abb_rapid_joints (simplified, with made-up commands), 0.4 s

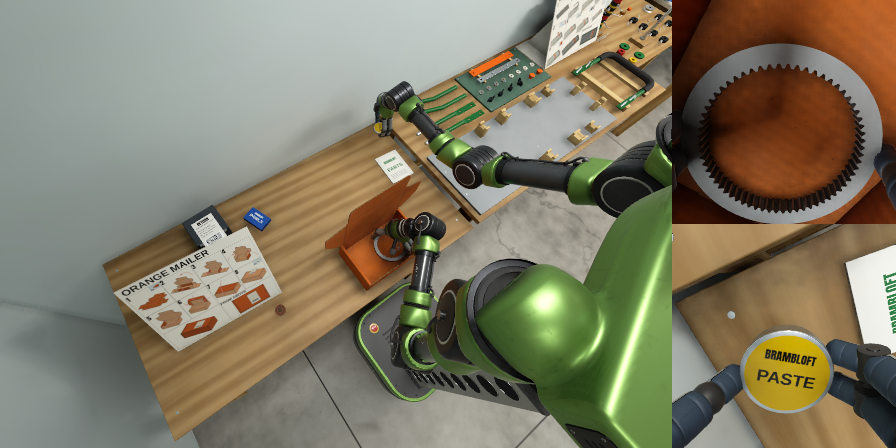R joints 1 38 56 -14 -57 -157, 755 -251 913, 0 0 -100, -94 34 0, 49, tips 0 -32 144, 12 34 146, -12 33 146. L joints -49 -9 109 -39 -90 -105, 357 11 841, 0 0 -100, 87 49 0, 117, tips 0 66 146, 12 -68 147, -12 -67 147. Torso joints 677. Base. Camera 188 445 1885, 30 -28 -91, -59 -81 5
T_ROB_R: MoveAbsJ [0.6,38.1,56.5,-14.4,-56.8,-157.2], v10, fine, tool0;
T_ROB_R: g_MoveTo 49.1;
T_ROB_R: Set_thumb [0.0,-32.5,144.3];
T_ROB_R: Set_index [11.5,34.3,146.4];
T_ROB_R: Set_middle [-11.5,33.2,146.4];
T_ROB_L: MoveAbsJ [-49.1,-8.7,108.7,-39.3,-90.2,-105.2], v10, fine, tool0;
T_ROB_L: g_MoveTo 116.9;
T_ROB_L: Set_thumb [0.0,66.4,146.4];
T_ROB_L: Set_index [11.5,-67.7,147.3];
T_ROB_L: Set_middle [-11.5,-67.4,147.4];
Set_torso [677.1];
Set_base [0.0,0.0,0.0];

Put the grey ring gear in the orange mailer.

T_ROB_R: g_MoveTo 34.5;
T_ROB_R: Set_thumb [0.0,-3.8,134.5];
T_ROB_R: Set_index [11.5,8.3,139.5];
T_ROB_R: Set_middle [-11.5,9.4,140.4];
T_ROB_L: MoveAbsJ [-49.1,-8.8,108.7,-39.3,-90.2,-105.2], v10, fine, tool0;
T_ROB_L: g_MoveTo 124.3;
T_ROB_L: Set_thumb [0.0,70.8,147.3];
T_ROB_L: Set_index [11.5,-71.2,147.2];
T_ROB_L: Set_middle [-11.5,-70.9,147.4];
Set_base [0.1,0.0,0.0];
